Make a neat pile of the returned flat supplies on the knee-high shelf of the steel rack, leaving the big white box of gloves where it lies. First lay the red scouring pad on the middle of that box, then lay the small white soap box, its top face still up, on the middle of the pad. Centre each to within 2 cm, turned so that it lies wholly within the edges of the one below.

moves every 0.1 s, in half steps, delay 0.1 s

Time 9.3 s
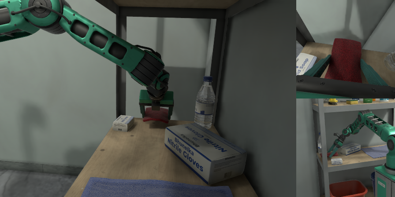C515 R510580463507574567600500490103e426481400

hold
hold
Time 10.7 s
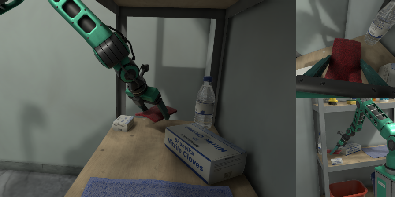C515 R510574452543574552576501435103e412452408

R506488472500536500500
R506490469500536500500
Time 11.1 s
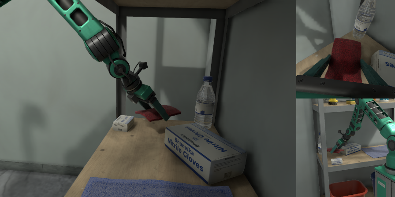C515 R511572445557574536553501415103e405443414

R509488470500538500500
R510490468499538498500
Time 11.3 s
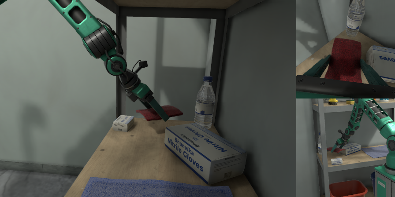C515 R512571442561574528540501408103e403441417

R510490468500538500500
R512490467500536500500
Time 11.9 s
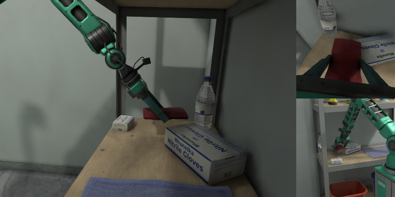C515 R516568431567574500499501400103e399440426

R516492463500536500500
R519492464500538500500
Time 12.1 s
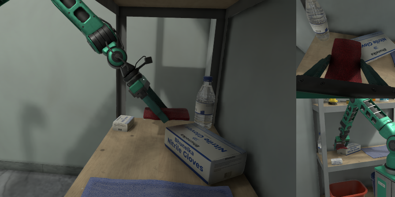C515 R518567428567574493488501401103e399440427

R520494461498538501500
R521492462498536501500
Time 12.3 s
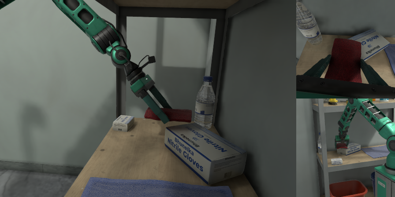C515 R520566423564574481471501404103e400443431

R522494461499536498500
R524494460499538498500
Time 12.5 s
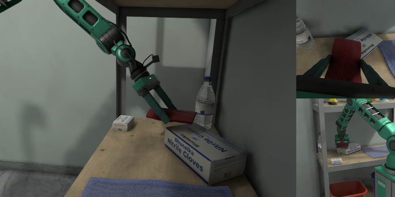C515 R522565420562574474461501408103e401445432

R525494458500538500500
R527494457500536500500
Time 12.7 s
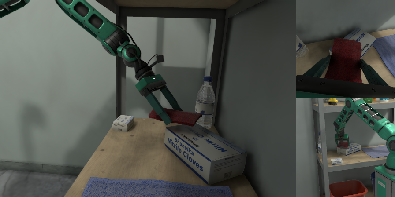C515 R525565416558574465448501415103e403449433

R529498456497536500500
R531498456497536500500
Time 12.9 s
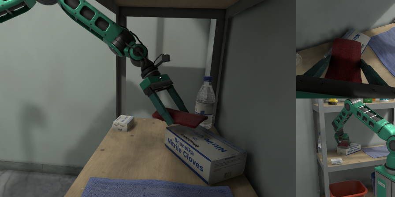C515 R528564411552574458437501423103e406454434

R533500458500534500500
R533502455500534500500
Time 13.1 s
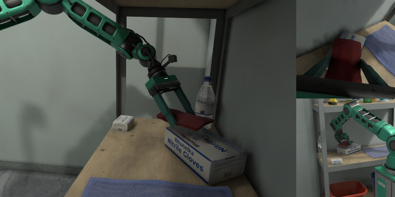C515 R531564407546574450427500432103e410461436

R530506460499530498500
R527508467499526498500
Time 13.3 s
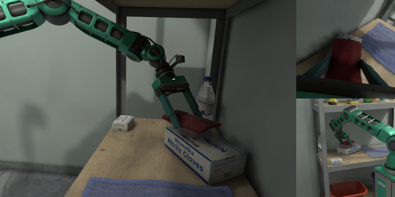C515 R536565401538574444417500444103e417475435

R527508467499522498500
R524512470499518498500
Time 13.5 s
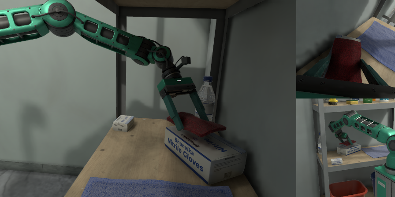C515 R539566398533573441412500452103e421486434

R519514476499512498500
R516516485500508500500
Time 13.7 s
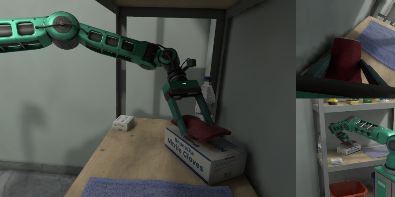C515 R541567396530573439410500456103e423495432

R510516487500506500500
R504512492499502498525
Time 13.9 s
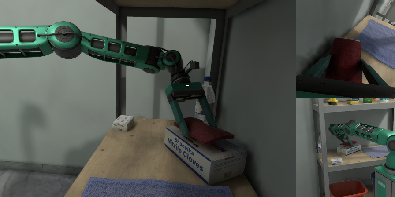C515 R542569394528573438409500459103e425502430

R502504496499500498500
hold
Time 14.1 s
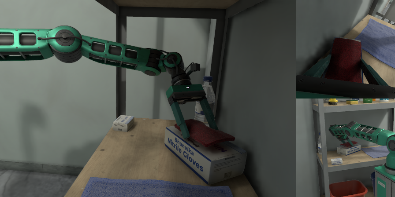C515 R542570394528573438409500459103e425504430

hold
hold
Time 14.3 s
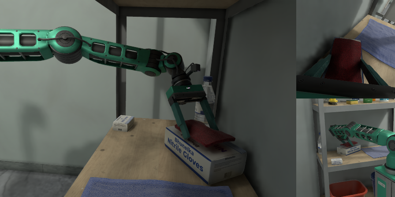C515 R543570394528573438409500459128e425504430

R499500498
hold
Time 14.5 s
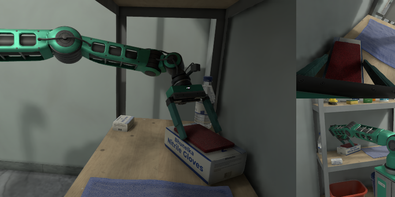C515 R543570394528573438409500459128e425504430

hold
hold
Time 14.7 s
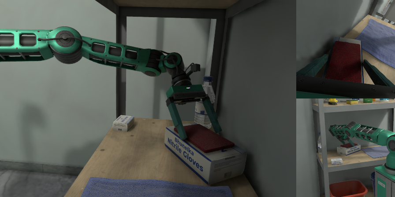C515 R543570394528573438409500459128e425504430

hold
hold
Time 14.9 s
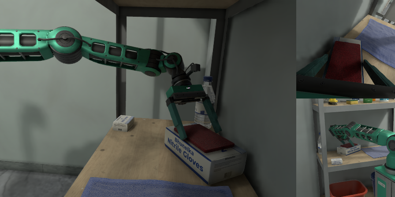C515 R543570394528573438409500459128e425504430

R496500498
hold
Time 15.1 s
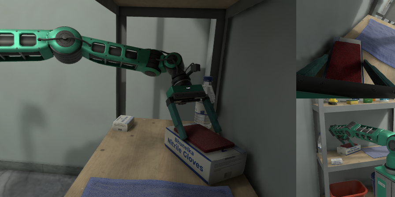C515 R542570394528573438409500459128e425504430

R497500497
hold
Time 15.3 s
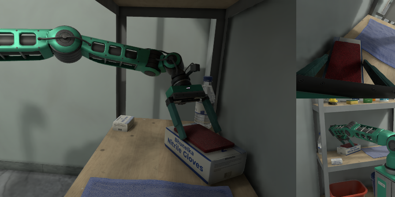C515 R542570394529573438409500459128e425503430

hold
R496490501500498500500
